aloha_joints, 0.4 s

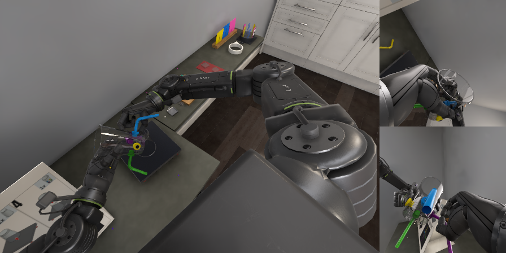R joints 54 54 -77 90 -18 58 118, 431 -105 262, -48 71 -51, 50 70 51, 0, tips 14 31 89, 16 46 91, 6 38 53, -8 36 47, -18 35 42. L joints 44 40 -89 127 -42 -39 -137, 407 -59 306, 24 -90 38, -79 5 61, 57, tips 6 0 105, 19 -69 106, 4 -70 106, -10 -68 102, -23 -69 92. Torso joints 803. Base. Head -41 54. Camera 108 -49 703, 44 -38 -81, -66 -75 0
[0.760, 0.704, -1.549, 2.222, -0.725, -0.684, -2.386, 0.71, 0.006, 0.000, 0.105, 0.019, -0.069, 0.106, 0.004, -0.070, 0.106, -0.010, -0.068, 0.102, -0.023, -0.069, 0.092, 0.935, 0.946, -1.342, 1.579, -0.308, 1.004, 2.065, 0.00, 0.014, 0.031, 0.089, 0.016, 0.046, 0.091, 0.006, 0.038, 0.053, -0.008, 0.036, 0.047, -0.018, 0.035, 0.042, 0.803, 0.000, 0.000, 0.000, -0.721, 0.949]

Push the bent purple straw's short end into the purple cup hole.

[0.905, 0.663, -1.569, 2.347, -0.485, -0.886, -2.571, 0.52, 0.014, -0.041, 0.100, 0.017, -0.047, 0.101, 0.004, -0.059, 0.104, -0.010, -0.061, 0.101, -0.023, -0.069, 0.092, 0.888, 0.934, -1.291, 1.620, -0.392, 0.718, 1.879, 0.11, 0.014, 0.024, 0.090, 0.014, 0.055, 0.091, 0.005, 0.036, 0.060, -0.008, 0.034, 0.052, -0.018, 0.033, 0.047, 0.803, 0.000, 0.000, 0.000, -0.719, 0.948]
